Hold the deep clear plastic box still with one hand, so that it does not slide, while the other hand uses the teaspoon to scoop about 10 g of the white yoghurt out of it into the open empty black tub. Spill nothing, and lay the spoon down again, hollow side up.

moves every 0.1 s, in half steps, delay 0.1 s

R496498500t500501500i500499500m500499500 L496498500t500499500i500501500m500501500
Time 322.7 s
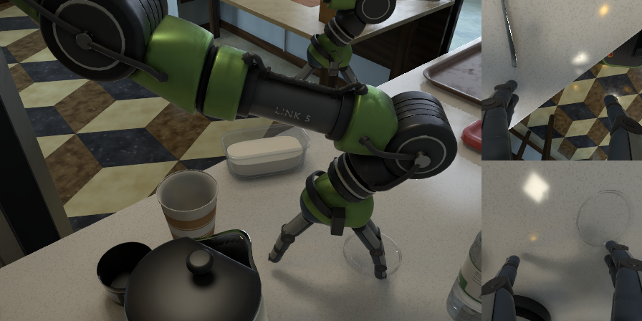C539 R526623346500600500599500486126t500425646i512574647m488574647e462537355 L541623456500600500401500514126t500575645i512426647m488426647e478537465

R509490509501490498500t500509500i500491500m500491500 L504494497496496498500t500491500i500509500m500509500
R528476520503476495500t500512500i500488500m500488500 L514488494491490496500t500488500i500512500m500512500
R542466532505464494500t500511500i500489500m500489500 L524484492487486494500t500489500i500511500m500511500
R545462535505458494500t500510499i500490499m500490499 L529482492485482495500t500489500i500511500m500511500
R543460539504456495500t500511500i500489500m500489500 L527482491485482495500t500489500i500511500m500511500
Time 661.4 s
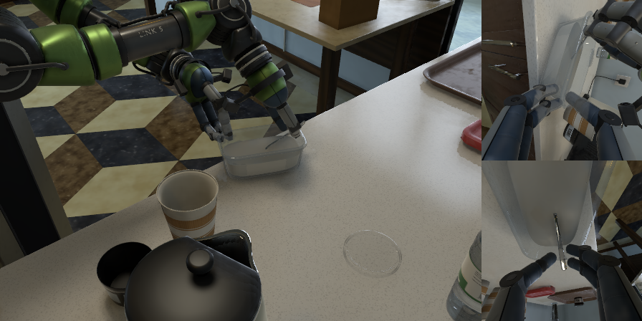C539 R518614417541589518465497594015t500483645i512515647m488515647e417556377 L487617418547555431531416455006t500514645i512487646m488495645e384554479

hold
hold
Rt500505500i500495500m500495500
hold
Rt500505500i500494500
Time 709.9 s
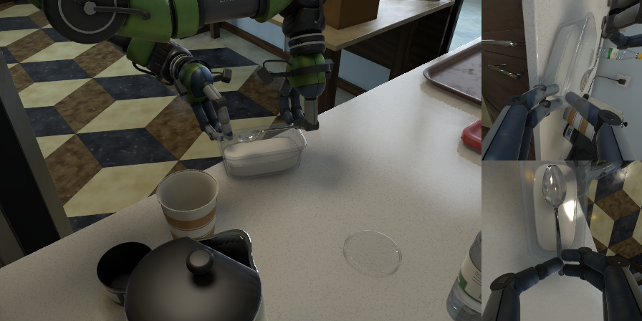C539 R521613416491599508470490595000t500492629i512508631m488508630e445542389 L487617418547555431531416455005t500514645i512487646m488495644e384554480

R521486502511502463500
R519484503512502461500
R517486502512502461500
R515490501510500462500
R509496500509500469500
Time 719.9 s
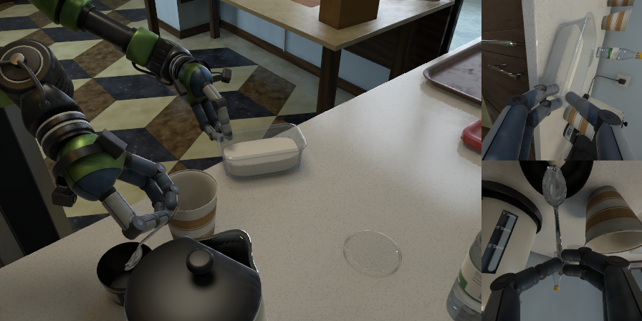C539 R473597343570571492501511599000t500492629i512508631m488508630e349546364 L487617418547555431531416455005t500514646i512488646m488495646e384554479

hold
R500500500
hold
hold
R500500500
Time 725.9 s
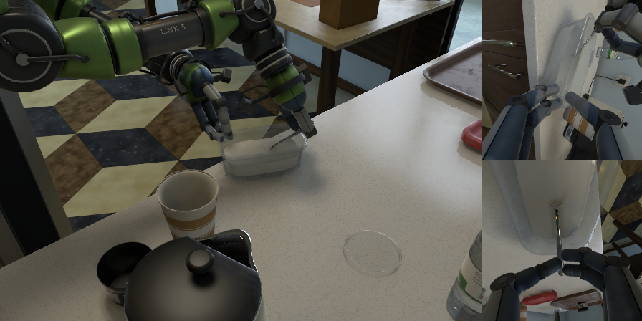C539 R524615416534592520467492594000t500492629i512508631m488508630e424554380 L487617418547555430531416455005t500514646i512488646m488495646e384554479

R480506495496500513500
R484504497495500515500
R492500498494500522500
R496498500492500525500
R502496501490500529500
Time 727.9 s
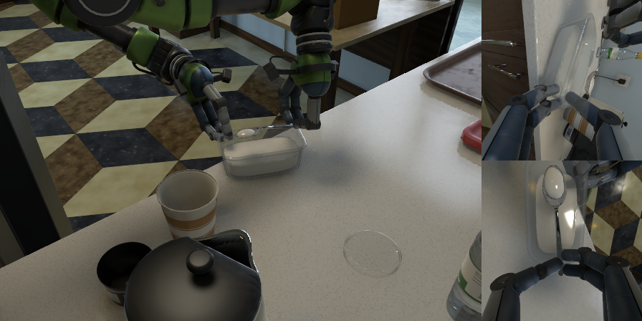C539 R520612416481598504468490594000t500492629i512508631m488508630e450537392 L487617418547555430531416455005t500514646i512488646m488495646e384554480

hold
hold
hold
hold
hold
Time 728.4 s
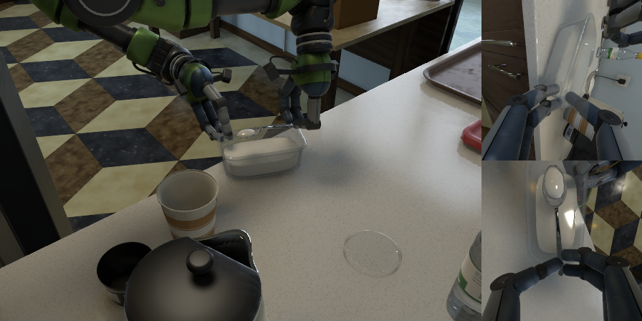C539 R520612416482598504468490594000t500492629i512508631m488508630e450537392 L487617418547555430531416455005t500514646i512488646m488495646e384554480

hold
hold
hold
hold
Lt500493498i500502500
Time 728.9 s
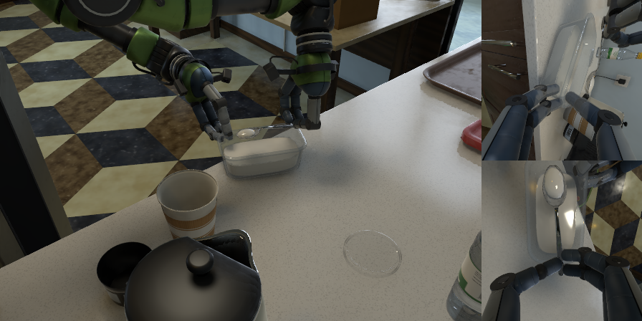C539 R520612416482598504468490594000t500492629i512508631m488508630e450538392 L487617418547555430531416455005t500514646i512488646m488495646e384554480

hold
hold
hold
hold
R477480475500498500500
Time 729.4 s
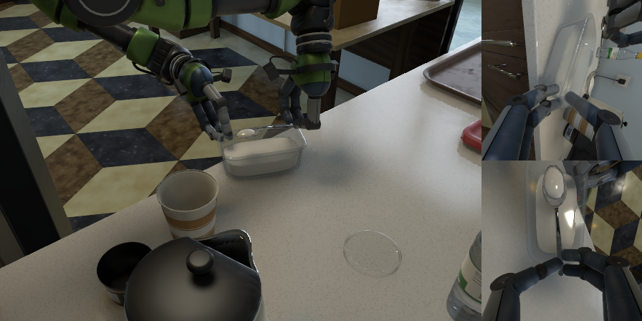C539 R520612416482598504468490594000t500492629i512508631m488508630e450537392 L487617418547555430531416455005t500514646i512488647m488495646e384554480

R452462452
R432448433500496500500
R428446429
R427452426
R428458425499498502500
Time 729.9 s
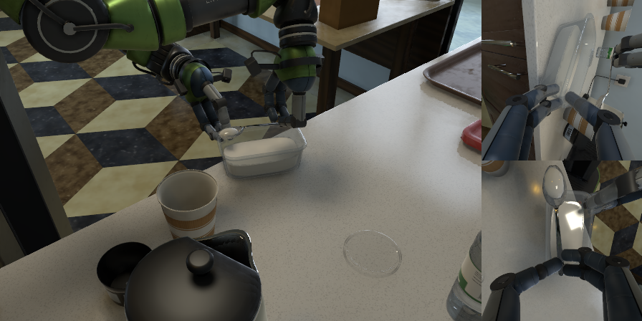C539 R511605407482598504467490594000t500492629i512508631m488508630e437548384 L487617418547555430531416455005t500514646i512488647m488495646e384554480

R430466421
R429472418
R429480414499502502500
R432486411
R438492409
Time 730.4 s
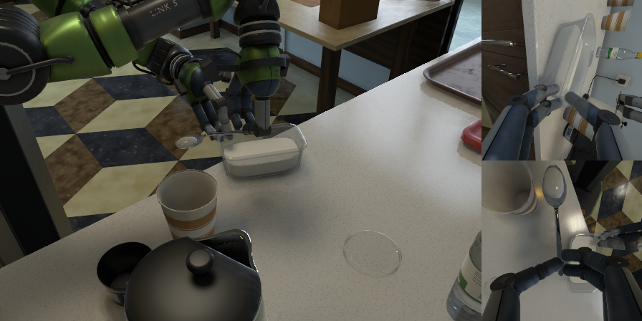C539 R496597389482598504466490594000t500492629i512508631m488508630e420555373 L487617418547555430531416455005t500514646i512488647m488495646e384554479

R444496410
R452498412500502500500
R459500411
R464502409
R469504409498502499500
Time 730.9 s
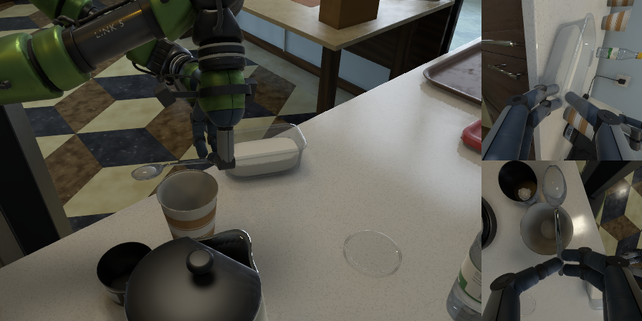C539 R484596369482598505468490594000t500492629i512508631m488508630e406558366 L487617418547555431531416455005t500514646i512488647m488495646e384554479

R474504416498502495500
R478504427499504488500
R483504445499504479500
R488504461501506471500
R494504477500508464500
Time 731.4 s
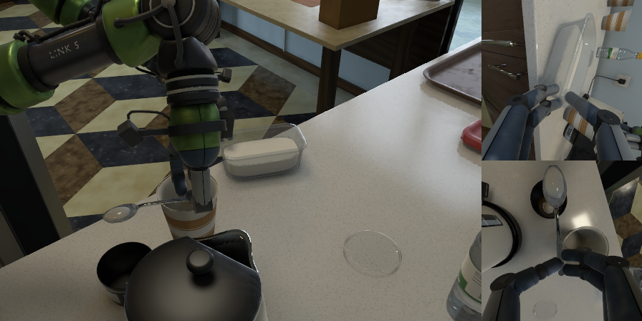C539 R478597351488599505469491595000t500492629i512508631m488508630e395559364 L487617418547555431531416455005t500514646i512488647m488495646e384554479

R496504485500510460500
R495502491500510455500
R493500492500512455500
R489498490500512455500
R489496490498514454500
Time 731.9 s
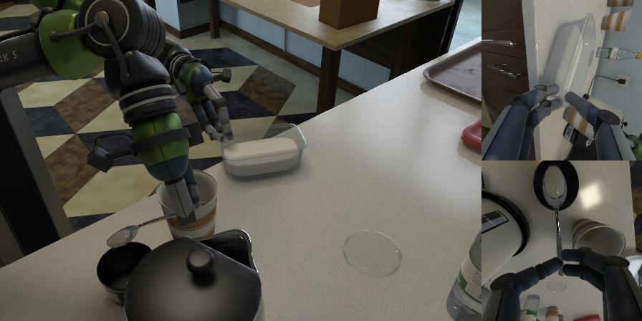C539 R478598348519598505475500597000t500492629i512508631m488508630e378557365 L487617418547555431531416455005t500514646i512488647m488495646e384554479

R487496491497514456500
R485496490497516456500
R483498489499516457500
R483500489499516457500
R482500491499516462500 Lt500494497i500503499m500499500
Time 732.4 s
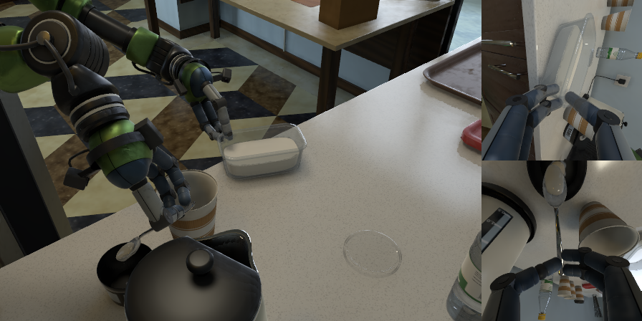C539 R476597345551586499488508599000t500492629i512508631m488508630e359551365 L487617418547555431531416455005t500514646i512488647m488495646e384554479

R484500492499514466500
R487502494500510473500
R491502496500508482500 Lm500501499
R495500497500504491500
hold
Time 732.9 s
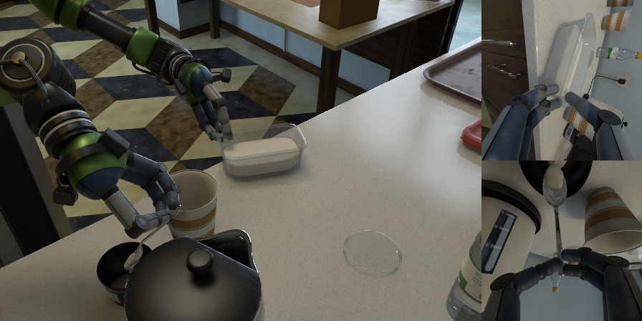C539 R473597343570571493500510599000t500492629i512508631m488508630e349546363 L487617418547555431531416455005t500513645i512488647m488495646e384554479

hold
hold
hold
hold
hold
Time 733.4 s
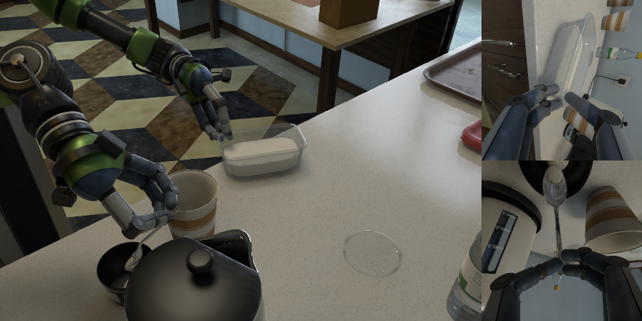C539 R473597343571570492501511599000t500492629i512508631m488508630e349546363 L487617418547555431531416455004t500513645i512488647m488495645e384554479

hold
hold
hold
hold
hold
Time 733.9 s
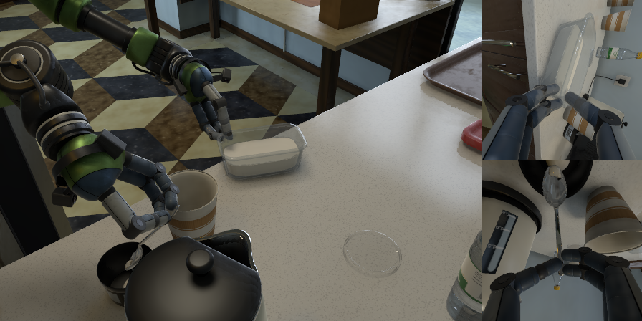C539 R473597343571570492501511599000t500492629i512508631m488508630e349546363 L487617418547555431531416455004t500513645i512488647m488495645e384554479

hold
hold
hold
hold
Li500504498
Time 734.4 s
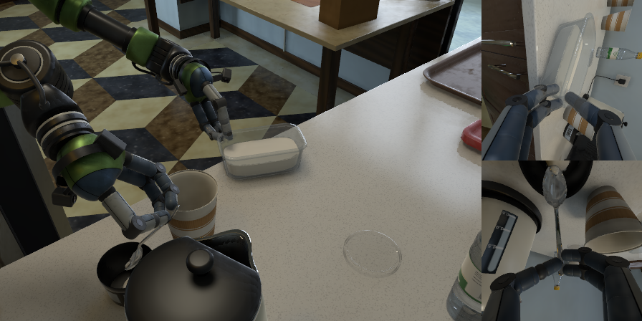C539 R473597343571570492501511599000t500492629i512508631m488508630e349546363 L487617418547555431531416455004t500513645i512488647m488495645e384554479

hold
hold
hold
hold
hold
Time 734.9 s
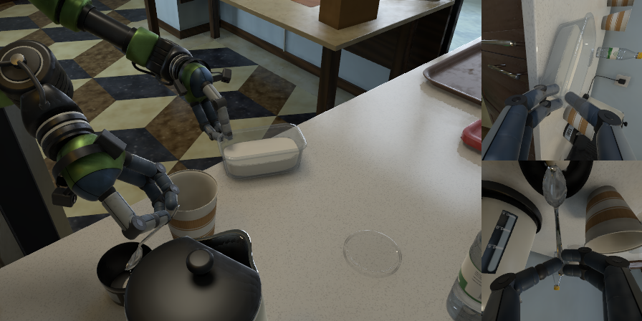C539 R473597343571570492501511599000t500492629i512508631m488508630e349546363 L487617418547555431531416455004t500513645i512488646m488495645e384554479

hold
hold
hold
hold
hold
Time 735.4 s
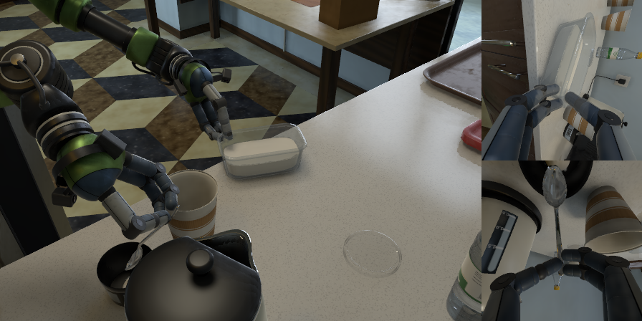C539 R473597343571570492501511599000t500492629i512508631m488508630e349546363 L487617418547555431531416455004t500513645i512488646m488495645e384554479

hold
hold
hold
hold
R507500504500494513500
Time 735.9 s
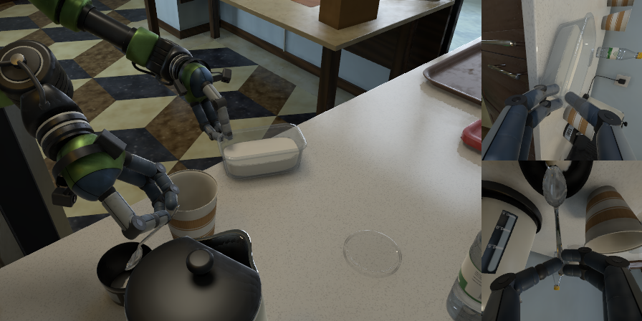C539 R473597343571570492501511599000t500492629i512508631m488508630e349546363 L487617418547555431531416455004t500513645i512488646m488495645e384554479

R516498508501488530500
R522498511501484538500
R521498512502482541500
R517500511501482543500
R514500512501482543500
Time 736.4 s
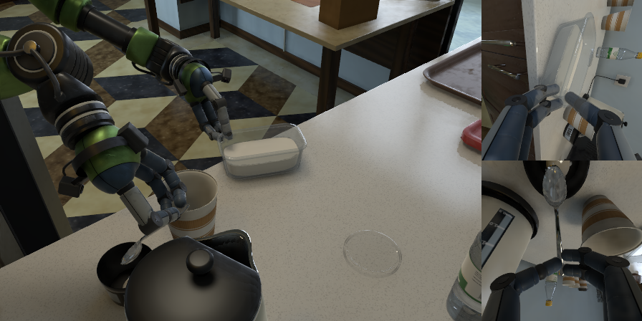C539 R476597345556583498491509599000t500492629i512508631m488508630e357550365 L487617418547555431531416455004t500513645i512488646m488495645e384554479

R513500511501484543500
R511502510501486543500
R509500509503486544500
R508500511502488546500
R506496510500488545500
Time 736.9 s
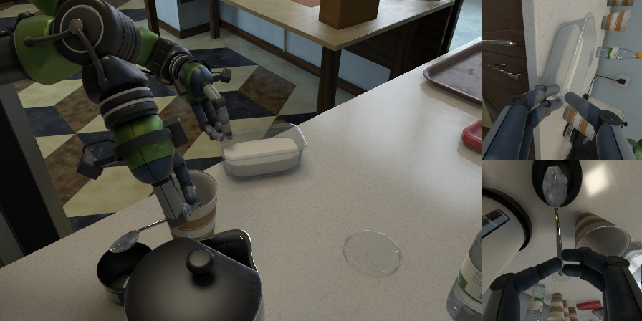C539 R478598347525597504477502597000t500492629i512508631m488508630e374556365 L487617418547555431531416455004t500513645i512488646m488496645e384554479

R503494508500490545500
R501492507500490545500
R498492508499490542500
R499494506499492529500
R498496504
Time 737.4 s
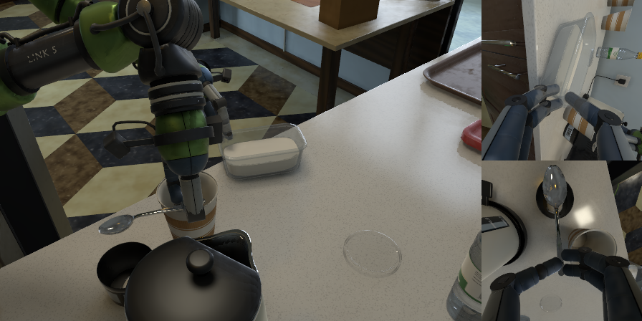C539 R478597349491599505469492595000t500492629i512508631m488508630e393559364 L487617418547555431531416455004t500513645i512488646m488496645e384554479

R497498501500500504500
hold
hold
R512496535
R526492570501498498500
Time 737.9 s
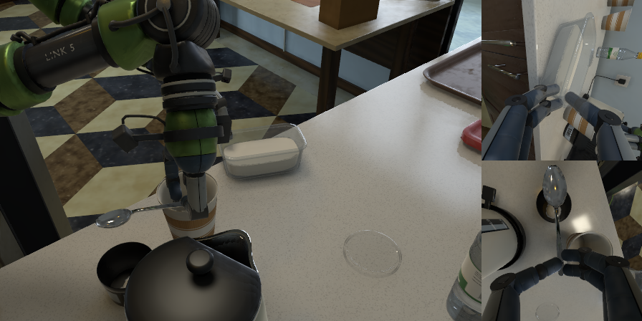C539 R477597349485599505469490594000t500492629i512508631m488508630e396559364 L487617418547555431531416455004t500513645i512488646m488496645e384554479

R536490595502498496500
R538490601502498496500
R540492600502498496500
R544494597
R547498594501498498500
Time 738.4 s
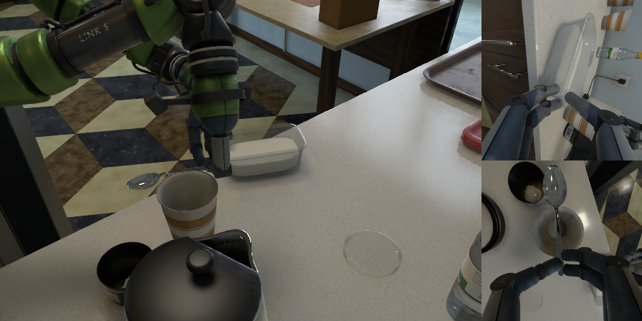C539 R485595368487599505467491594000t500492629i512508631m488508630e404558366 L487617418547555430531416455004t500513645i512488646m488496645e384554479

R553500593503498499500
R556504590
R561508585503498499500
R561512581502500496500
R562514577503500495500
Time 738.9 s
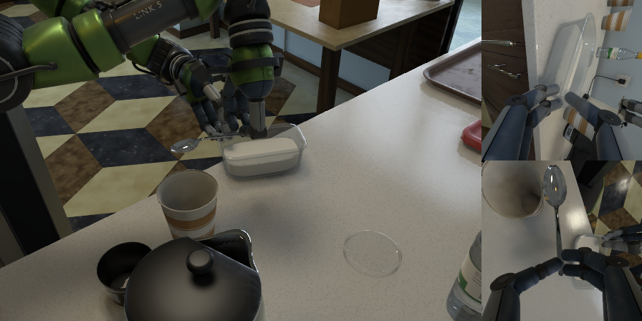C539 R497596389487599506466490593000t500492629i512508631m488508630e419556373 L487617418547555430531416455004t500514645i512488646m488496645e384554480

R561518572504500493500
R560522567504502491500
R559526562503502488500
R559526558504504487500
R559526553506504483500
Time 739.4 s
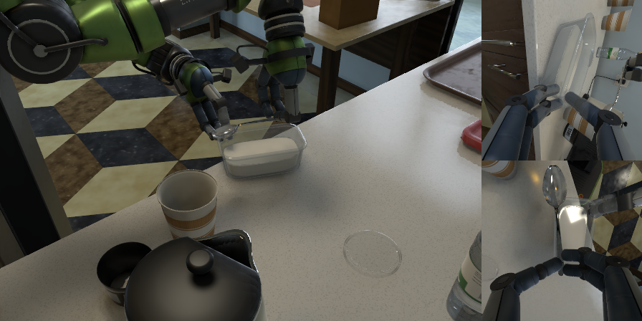C539 R512601405492599507466491594000t500492629i512508631m488508630e432550381 L487617418547555430531416455004t500514645i512488646m488496645e384554480

R556526550507504481500
R547524541509504478500
R538520532509504473500
R525518517510504469500
R514516507510502465500
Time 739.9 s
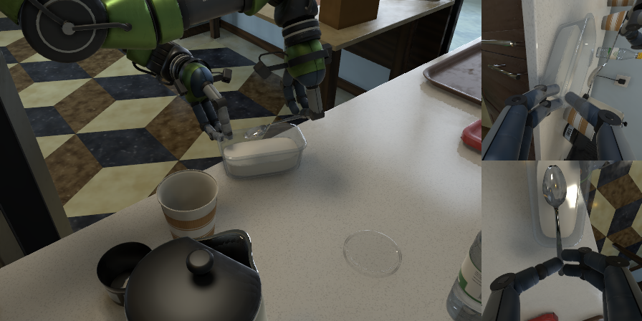C539 R524606416507599512468491594000t500492629i512508631m488508630e438547386 L487617418547555430531416455004t500514645i512489646m488496645e384554480

R504514502511502468500
R498514499510502471500
R496514498506500478500
R495516497505500485500
R493516496503500488500
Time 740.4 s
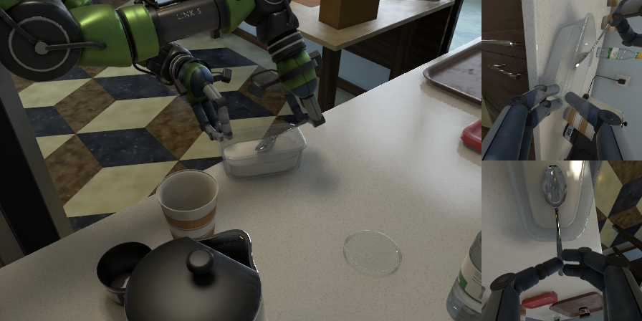C539 R527610417529594518467492594000t500492629i512508631m488508630e429551382 L487617418547555430531416455004t500513645i512489646m488496645e384554479

R489518495
R487518496502500496500
R486514497501500498500
R482512496499500502500
R482510496498500504500
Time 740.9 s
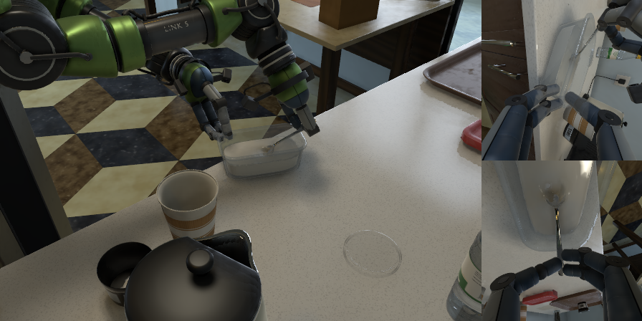C539 R525614416534592520467492594000t500492629i512508631m488508630e425553380 L487617418547555430531416455004t500514645i512489646m488496645e384554479

R480508495498500508500
R482506496497500512500
R487504496495500515500
R493502496495500520500
R498500499493500523500
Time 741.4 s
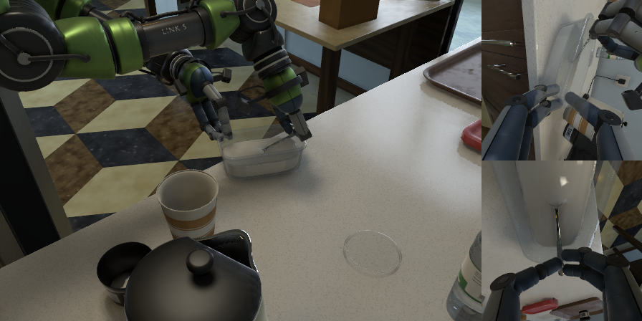C539 R521616415528594518467492594000t500492629i512508631m488508630e425553380 L487617418547555430531416455004t500514645i512489646m488496645e384554479

R502496501491500527500
R504494502490498529500
R504494502492498530500
R501492503492498530500
R499490502490498529500
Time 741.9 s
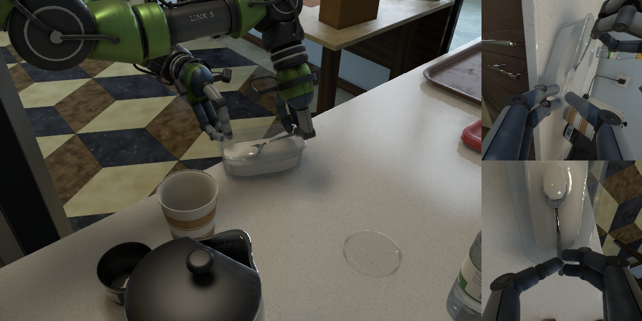C539 R522616416509599513468491594000t500492629i512508631m488508630e435548385 L487617418547555430531416455004t500514645i512489646m488496645e384554479

R499486502491496527500 Li500502500m500501500
R499486502492496525500
R499486502494498522500
R498488499493498519500
R498490499496498513500
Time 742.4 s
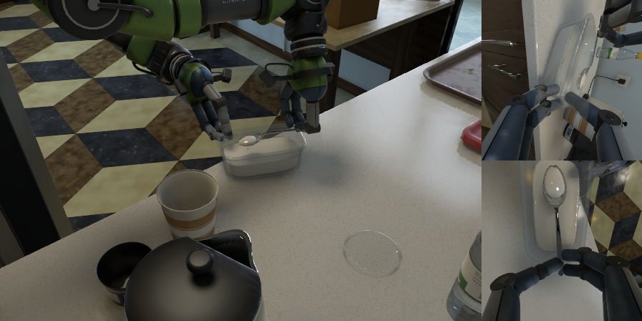C539 R521614416488599506468490594000t500492629i512508631m488508630e447540390 L487617418547555430531416455004t500513645i512489646m488496645e384554480

R498492499496498509500
R498494499498500504500
hold
hold
R497500496
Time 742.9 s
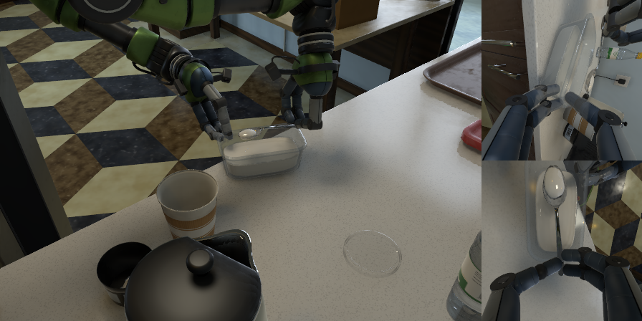C539 R521612416481598504468490594000t500492629i512508631m488508630e451537392 L487617418547555430531416455004t500514645i512489646m488496645e384554480

hold
hold
R498498499
hold
hold
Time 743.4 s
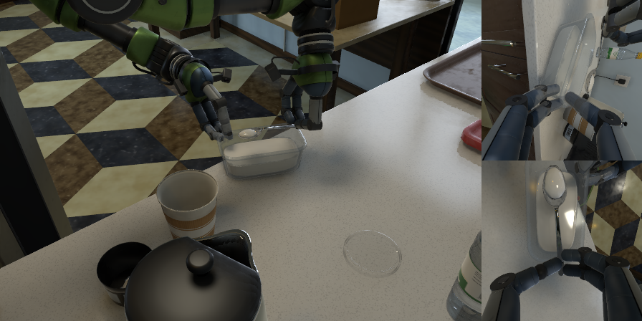C539 R521613416482598504468490594000t500492629i512508631m488508630e451537392 L487617418547555430531416455004t500514645i512489646m488496645e384554480

hold
R496498498
hold
hold
hold
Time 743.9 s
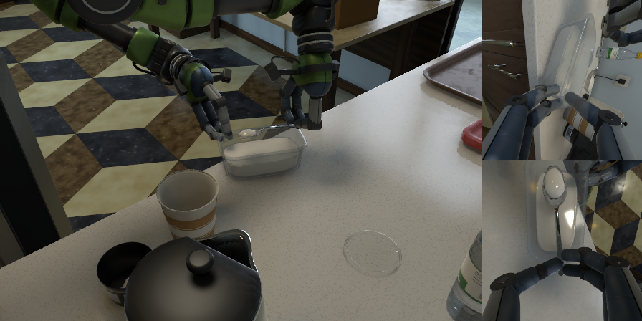C539 R521612416482598504468490594000t500492629i512508631m488508630e451537392 L487617418547555430531416455004t500514645i512489646m488496645e384554480

hold
hold
hold
R501494498504500487500
R501488498509500473500
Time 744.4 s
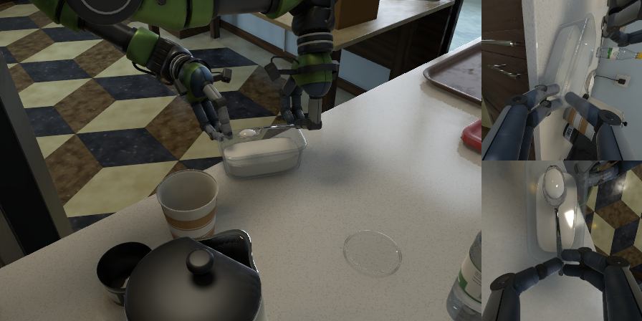C539 R521612416482598504468490594000t500492629i512508631m488508630e450537392 L487617418547555430531416455004t500514645i512489646m488496645e384554480

R499484497513502464500
R496484498515502461500
R495484497513502460500
R495486497512502461500
R493486496510500467500
